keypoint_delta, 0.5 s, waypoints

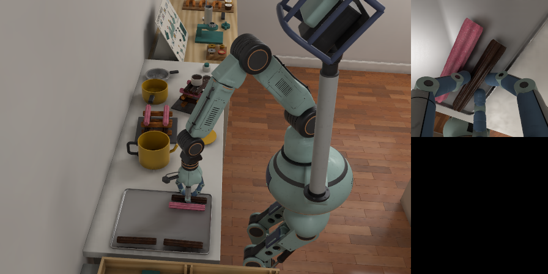R -6 1161 1095, 1 100 -1, 8 0 100, 23, tips 0 -24 146, 15 9 145, -15 9 145. Base. Camera 2036, 3 63 78, 100 -5 0

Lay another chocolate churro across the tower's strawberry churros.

R490450510501500516499500484t500503499i499499499m502498499 B500500500
